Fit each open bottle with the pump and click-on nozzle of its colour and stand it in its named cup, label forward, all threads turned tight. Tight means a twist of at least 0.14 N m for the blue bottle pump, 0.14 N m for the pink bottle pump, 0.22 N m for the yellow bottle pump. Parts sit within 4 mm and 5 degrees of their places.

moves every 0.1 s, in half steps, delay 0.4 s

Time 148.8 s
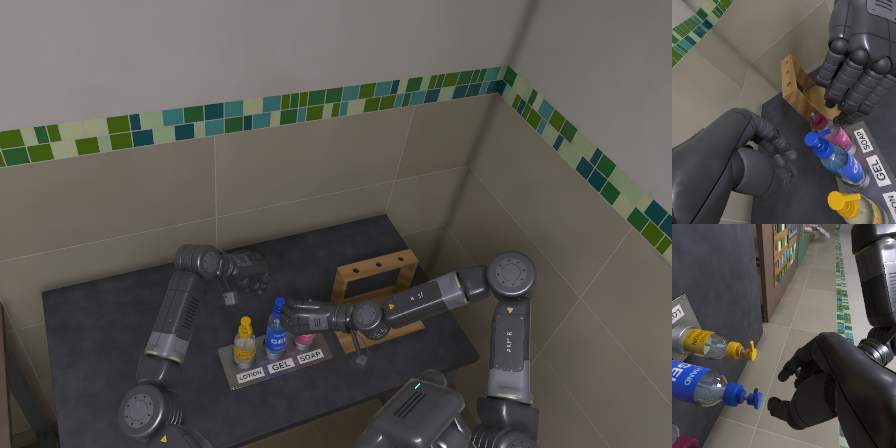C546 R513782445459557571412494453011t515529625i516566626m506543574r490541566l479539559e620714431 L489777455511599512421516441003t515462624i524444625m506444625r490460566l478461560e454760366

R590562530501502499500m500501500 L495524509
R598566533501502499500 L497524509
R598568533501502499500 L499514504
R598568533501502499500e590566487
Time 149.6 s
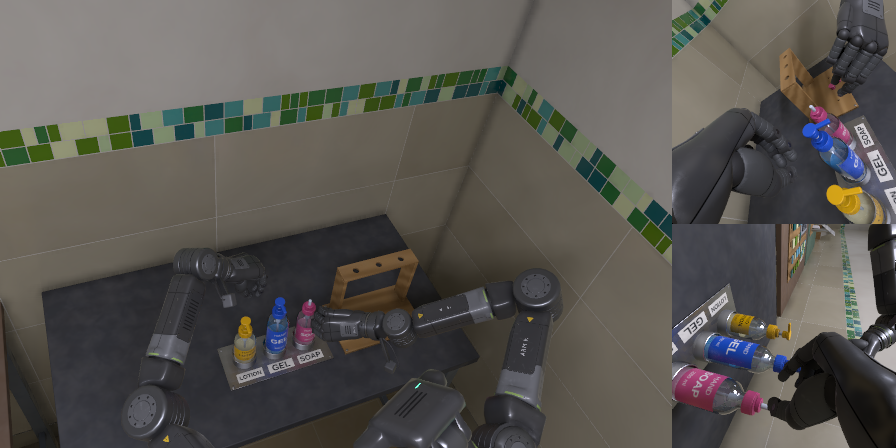C546 R536799454461557572411496454011t515529625i516566626m506544574r490541566l479539559e644732432 L488782457511599512421516440003t515462624i524444625m506444625r490460566l478461560e455762367

R594568532501504499500
R591566532
R581558528501502499500
R567546522
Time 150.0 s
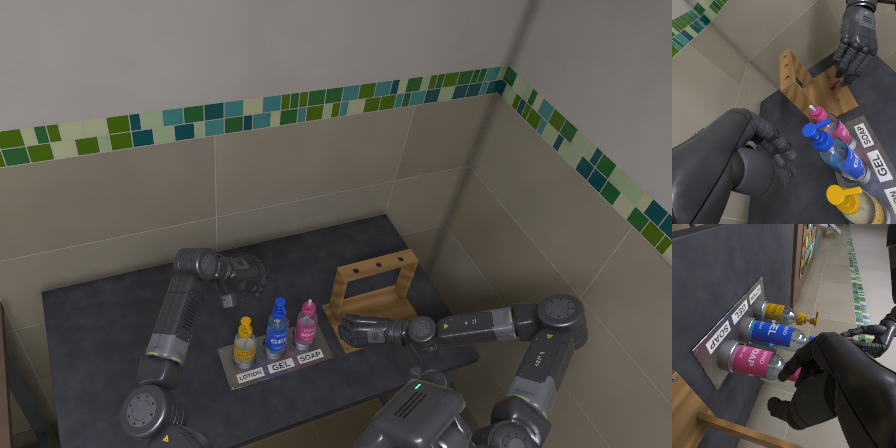C546 R553811459462557573411497455011t515529625i516566626m506544574r490541566l479539559e657742427 L488782457511599512421516441003t515462624i524444625m506444625r490460566l478461560e454761366

R558540517500502497500
R560542518500502497500
R563544521
R560542518501502499500e520536467
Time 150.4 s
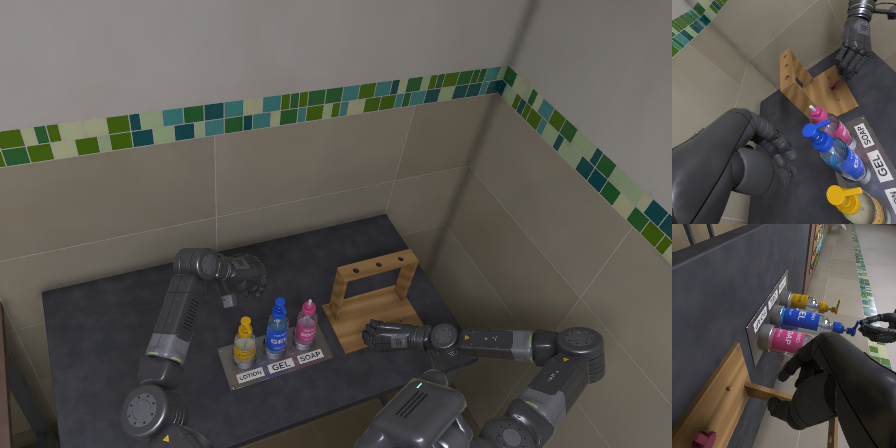C546 R571824466464557574410498457011t515529625i516566626m506544574r490541566l479539559e672758415 L488782457511599512421516440003t515462624i524444625m506444625r490460566l478461560e454761366

R538524512e511516483
R516506504e504502496
hold
hold
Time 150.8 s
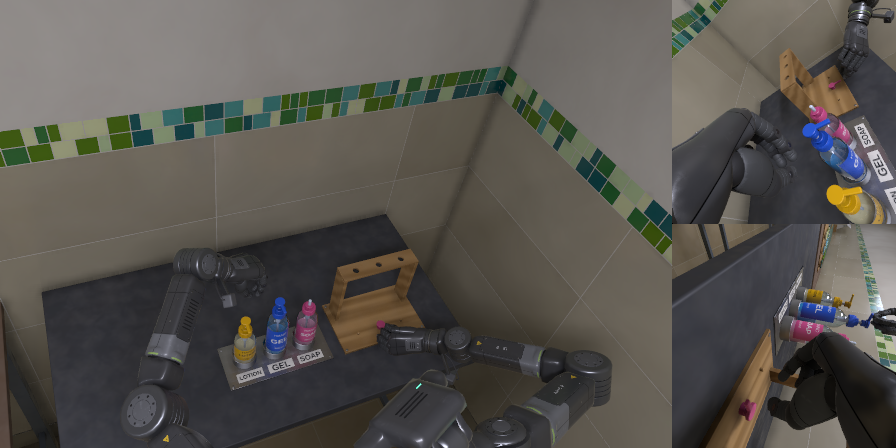C546 R583833470465558574409500458011t515529625i516566626m506544574r490541566l479539559e677766408 L488782457511599512421516440003t515462624i524444625m506444625r490460566l478461560e454761366

R497498497
hold
hold
R496498496
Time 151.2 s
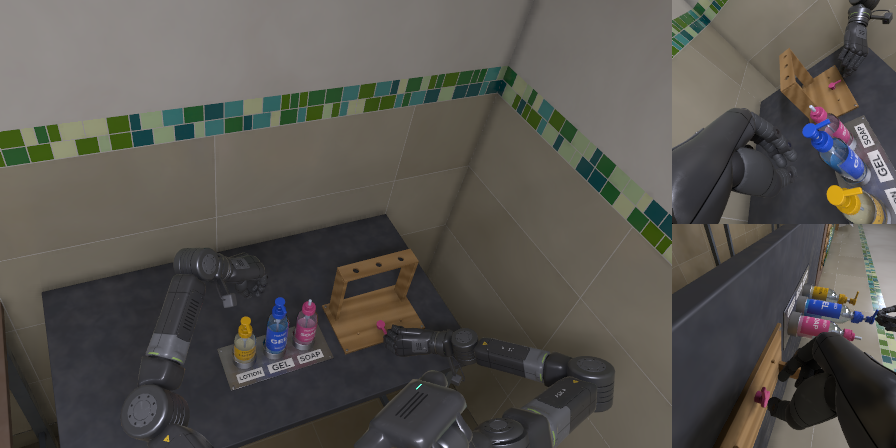C546 R585834471466557574409500458011t515529625i516566626m506544574r490541566l479539559e678767407 L488782457511599512421516441003t515462624i524444625m506444625r490460566l478461560e454761366

hold
hold
R499498499
hold
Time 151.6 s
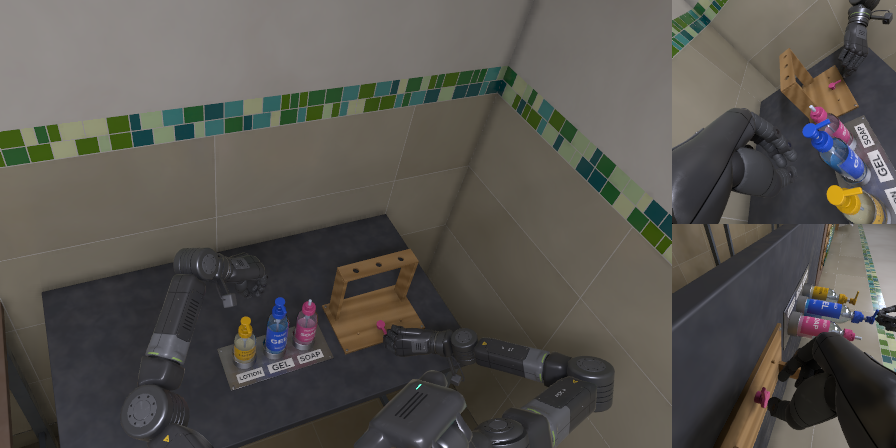C546 R585834471466557574409500458011t515529625i516566626m506544574r490541566l479539559e678767407 L488782457511599512421516440003t515462624i524444625m506444625r490460566l478461560e454761366

hold
R496504504
R492514517
R488520524
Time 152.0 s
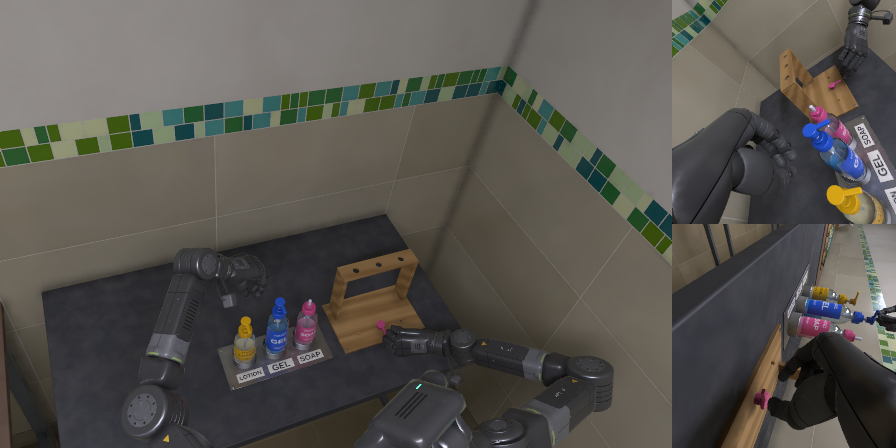C546 R585834471466557574409500458011t515529625i516566626m506544574r490541566l479539559e678767408 L488782457511599512421516441003t515462624i524444625m506444625r490460566l478461560e454761366

R488520524
R489516520
R490512516
R493506510
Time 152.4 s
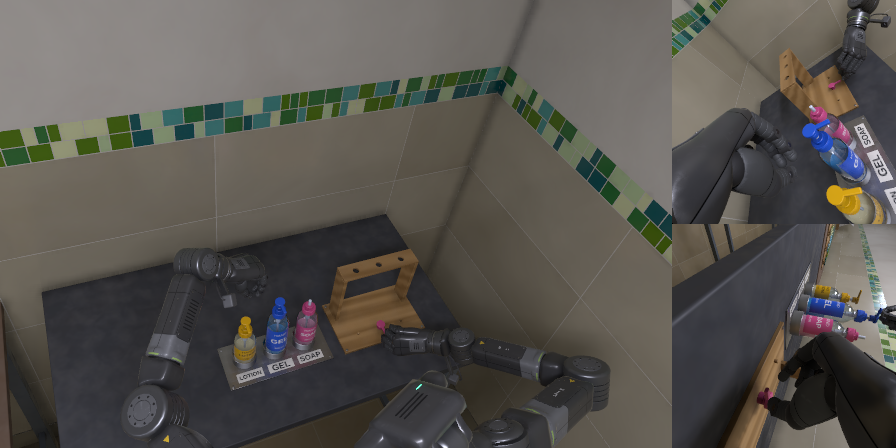C546 R584836473466557574409500458011t515529625i516566626m506544574r490541566l479539559e677768408 L488782457511599512421516441003t515462624i524444625m506444625r490460566l478461560e454761366

R496502504
hold
Rt500502500i500498500
Rt500506500i500494500
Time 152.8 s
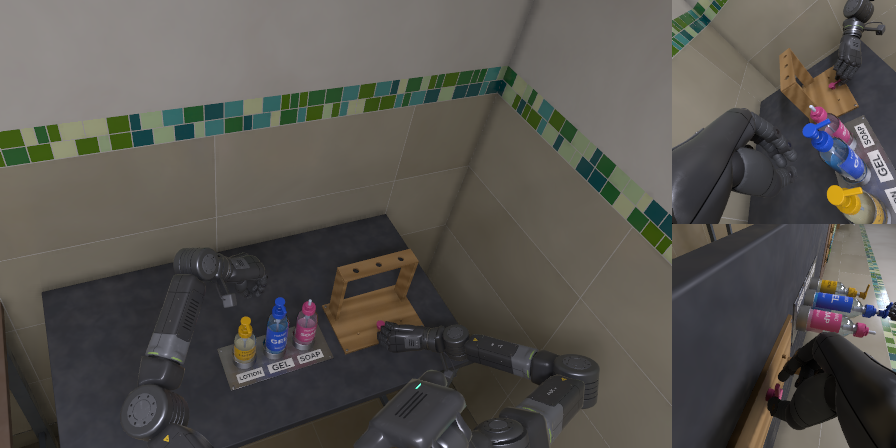C546 R582840477466557574409500458011t515529625i516566626m506544574r490541566l479539559e673772411 L488782457511599512421516441003t515462624i524444625m506444625r490460566l478461560e454761366

Ri500493500
Rt500506500i500493500
Rt500506500i501493500
Rt500506500i501493500
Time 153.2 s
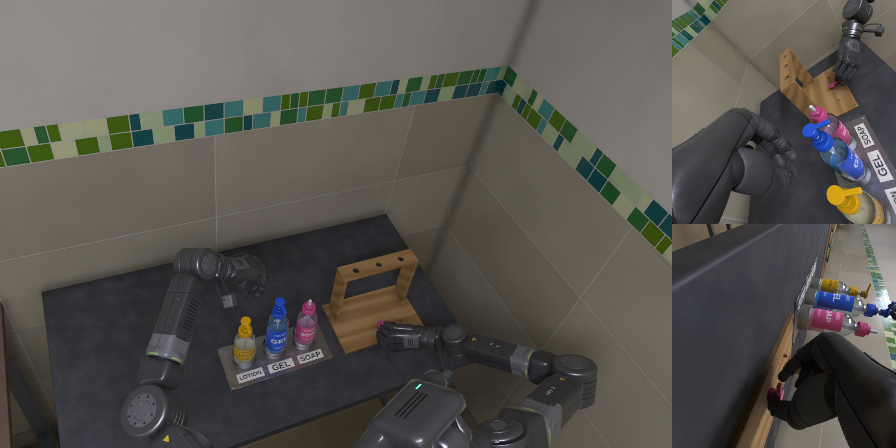C546 R582840478466557574409500458008t515531625i516564626m506544574r490541566l479539559e673773412 L488782457511599512421516441003t515462624i524444625m506444625r490460566l478461560e454761366

Rt500506499i501493499
Rt500505498i501494498
Rt500508496i501491496m500500497r500500497l501500498
R499488499t501509497
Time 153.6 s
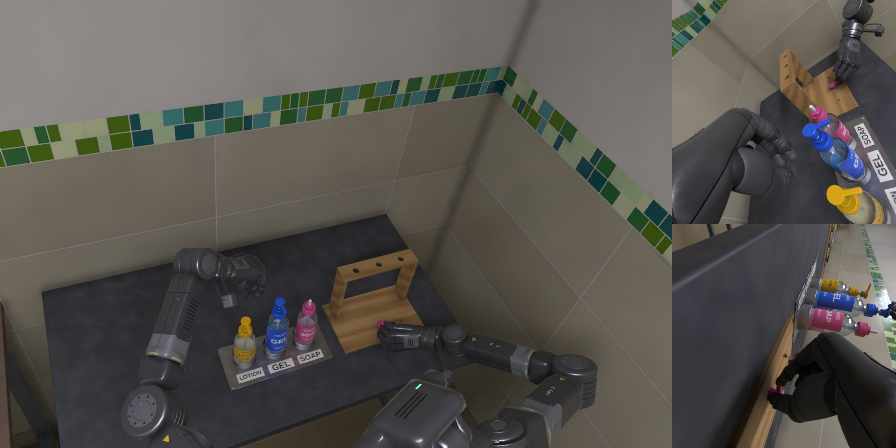C546 R582840478466557574409500458000t515536625i516557626m506544574r490541566l479539559e673773412 L488782457511599512421516440003t515462624i524444625m506444625r490460566l478461560e454761366

R500474497m500500497r500500497l501500497
R498462496t501508498m500500497r500500497l501500497
R493460493
R474454486m500500497r500500497l500500498
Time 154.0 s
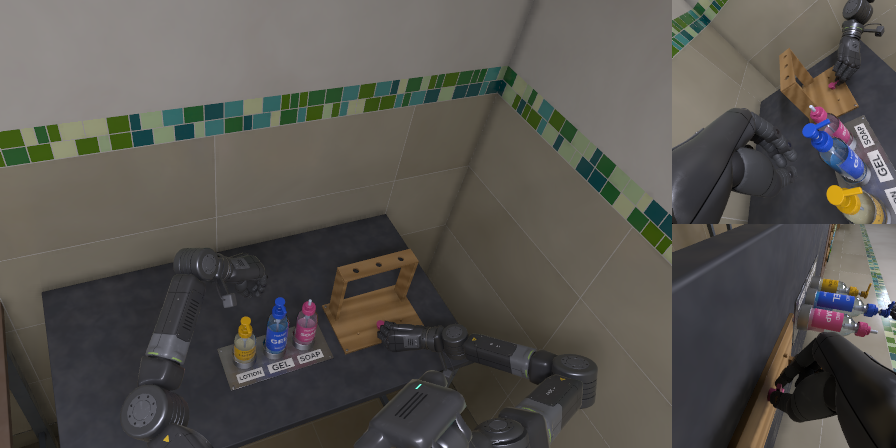C546 R582840478466557574409500458000t515537625i516556626m506544572r490541565l479539559e673773412 L488782457511599512421516441003t515462624i524444625m506444625r490460566l478461560e454761366

R453448477499500501500
R436442472m500500497r500501497l500501498
R427438466500498503500
R427436466500498503500m500500497
